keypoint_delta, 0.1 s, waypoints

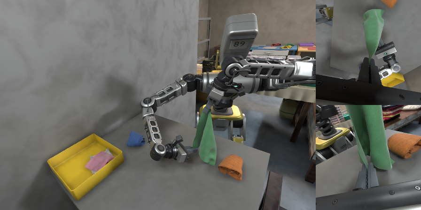R 138 573 592, 86 35 37, 39 0 -92, 2. L 188 350 601, -34 93 17, -44 0 -90, 2. Base. Camera 637, -4 45 89, 100 8 0

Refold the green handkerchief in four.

R484478517496521488497521479 L508502499489496499494497507 B500500500
